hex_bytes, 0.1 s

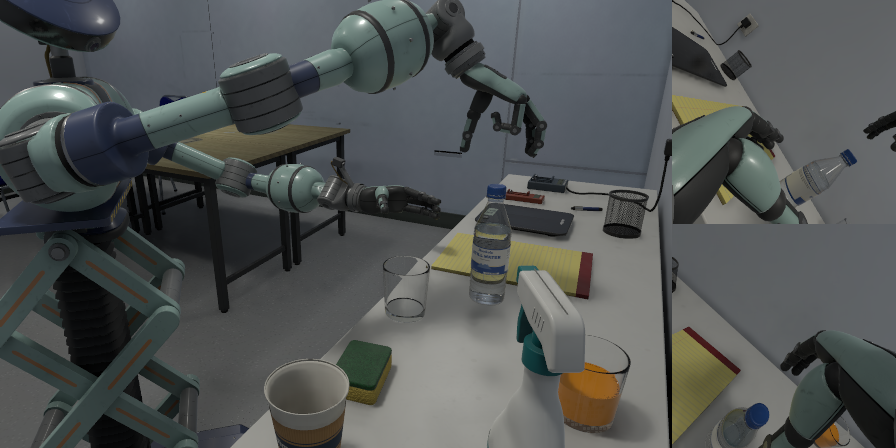R 266 167 803, 0 100 -1, 94 0 -34, 90, tips 15 -7 124, 24 96 126, 6 101 125, -10 40 66. L 146 319 949, 32 0 -95, -95 -2 -32, 96, tips 15 12 123, 21 -106 124, 4 -106 125, -13 -107 122. Camera 451, -1 35 94, 100 2 0

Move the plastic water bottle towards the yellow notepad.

7FA7FC84580080080041F80082C8008007CE8028007D2800800800800800800800800800800000800800800800800800800800800800800800
